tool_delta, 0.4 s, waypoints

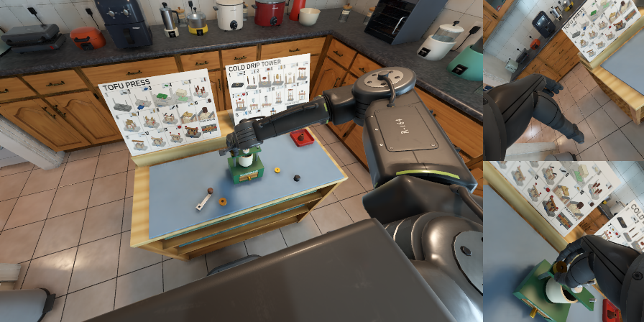R -30 499 401, 0 100 -1, -39 0 92, 18, tips 10 24 104, 21 53 105, 5 56 105, -8 33 51, -17 33 46. L -546 280 45, 0 100 0, 29 0 -96, 81, tips 13 10 103, 18 -89 104, 3 -89 105, -11 -90 102, -24 -88 86. Base. Head -17 54. Camera 1465, 0 81 58, 100 0 0

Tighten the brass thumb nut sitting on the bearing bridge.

R499500499499500504485t506520493i498490497m500490497r499501497l500501498 L501500500 B500500500
